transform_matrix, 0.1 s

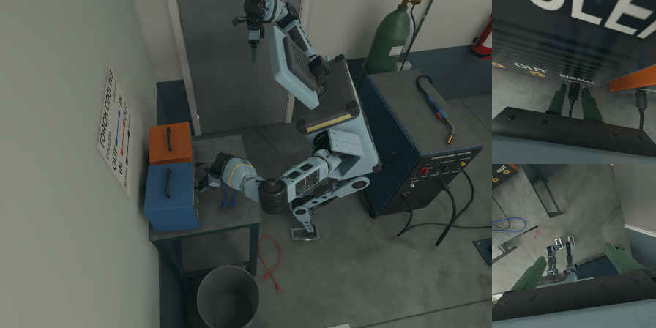R 390 -250 1235, 0 0 -100, 0 -100 0, 110. L 617 269 877, 58 9 -81, 15 -99 0, 30. Base. Camera 385 1009 2049, 2 -60 -80, -100 -3 -1
right matrix: 1.000 0.001 0.002 0.390 0.001 -1.000 0.003 -0.250 0.002 -0.003 -1.000 1.235; gripper: 0.110
left matrix: 0.803 0.151 0.577 0.617 0.124 -0.989 0.085 0.269 0.583 0.003 -0.812 0.877; gripper: 0.030
base: 0.000 0.000 0.000

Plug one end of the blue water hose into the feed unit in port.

left matrix: 0.805 0.155 0.573 0.615 0.128 -0.988 0.087 0.269 0.580 0.003 -0.815 0.879
